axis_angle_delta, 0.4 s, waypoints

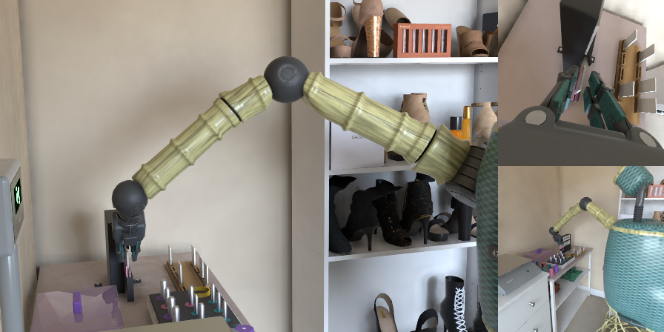R 852 -663 139, -4 -65 -76, -100 7 -1, 22. Base. Camera 1083 946 605, -34 -93 -15, -94 34 -1

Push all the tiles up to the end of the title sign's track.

position: 0.0 4.8 -0.3; rotation: 0.00 -0.01 1.00 5.5; gripper: 0.0
base: 0.0 0.0 0.0
